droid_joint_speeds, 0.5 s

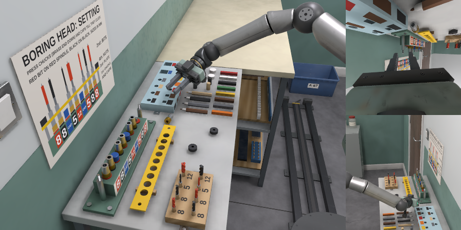R joints 41 63 33 69 50 53 60, 754 -92 926, 53 76 -38, -84 53 -9, 29. Torso joints 481. Base. Camera 527 861 1515, 19 -79 -59, -97 -22 -2

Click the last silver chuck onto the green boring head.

[-0.66, 0.05, -0.61, -0.66, -0.83, 0.56, 0.58, 0.70, 0.000, 0.000, 0.000, 0.000]
